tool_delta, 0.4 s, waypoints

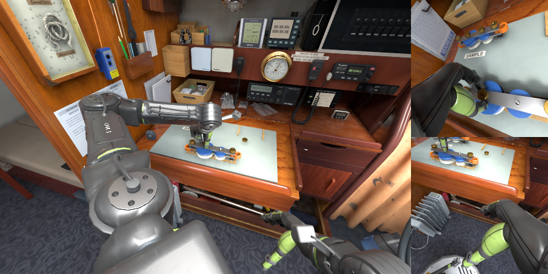R 155 465 165, -51 86 5, 29 12 95, 96, tips 15 -12 123, 21 106 124, 4 106 125, -13 107 122, -28 104 102. L -3 457 532, 0 100 0, 33 0 -94, 21, tips 14 -28 125, 24 -64 125, 6 -65 125, -10 -40 66, -21 -39 60. Base. Head 59 38. Camera 528, 0 62 78, 100 0 0

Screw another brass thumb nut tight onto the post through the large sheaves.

R500500500500500501500 L500500501500500557481t502486496i499505498m500505498r500500497l501500497 B500500500
